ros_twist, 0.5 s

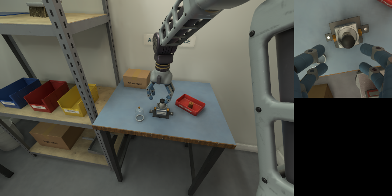R 826 224 124, 0 1 -100, -20 -98 -1, 58, tips 19 -37 146, 18 37 147, -18 37 147, -18 -36 146. Camera 325 204 505, 78 13 -61, 16 -99 0

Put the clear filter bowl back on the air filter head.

twist: {linear: {x: -0.047, y: 0.100, z: 0.014}, angular: {x: 0.00, y: -0.02, z: 1.96}}
gripper: {position: 0.058}
thumb: {thumb_x: 0.000, thumb_y: 0.000, thumb_z: 0.000}
index: {index_x: 0.000, index_y: 0.000, index_z: 0.000}
middle: {middle_x: 0.000, middle_y: 0.000, middle_z: 0.000}
ring: {ring_x: 0.000, ring_y: 0.000, ring_z: 0.000}
